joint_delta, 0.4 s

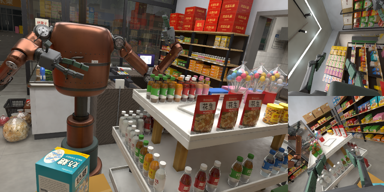R joints 25 38 -9 109 -86 63 -24, 519 -59 1388, 30 91 -29, 89 -37 -25, 80. L joints 3 48 42 113 -51 52 32, 427 406 1659, 66 -67 34, 41 -6 -91, 80. Torso joints 690. Camera 1469 -173 1585, -86 41 -30, 40 91 12

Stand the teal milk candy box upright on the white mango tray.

R468490472521428466606500 L522519426514520390651500 T501
